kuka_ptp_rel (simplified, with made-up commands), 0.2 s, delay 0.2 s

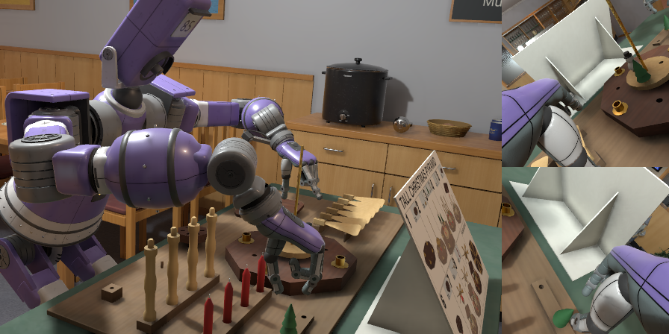R joints 126 51 -85 74 95 -60 -9, 662 -263 108, 0 1 -100, 86 51 0, 16, tips 15 25 124, 15 69 125, 6 43 74, -10 40 66. L joints 106 77 -69 135 56 -55 45, 496 197 108, 24 -10 -97, -90 35 -26, 72, tips 15 12 123, 15 -106 124, 6 -44 74, -10 -40 66. Torso joints 316. Base. Camera 913 -962 485, -42 87 -25, 89 45 6

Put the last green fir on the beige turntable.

R: GRIP(16.0)
